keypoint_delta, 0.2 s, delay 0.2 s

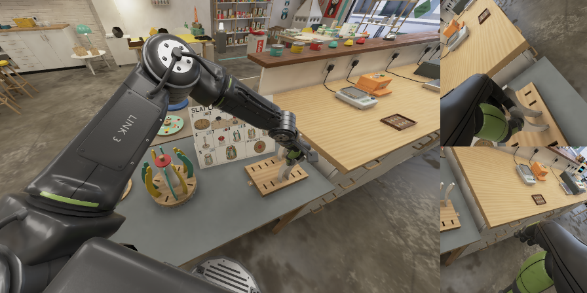R 420 211 133, 1 100 1, 53 -1 85, 96, tips 15 -12 123, 21 106 124, 4 106 125, -13 107 122, -28 104 102. L 266 436 342, 0 100 2, -92 1 -39, 0, tips 15 -37 124, 16 -53 125, 7 -43 72, -10 -41 65, -21 -39 59. Base. Head 17 46. Camera 1407, 0 72 70, 100 0 0

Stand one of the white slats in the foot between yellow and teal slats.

R500500500t500500500 L498475500496500498504500500t501488496i502512496m500500496r500500496l501500497 B500500500 E499500
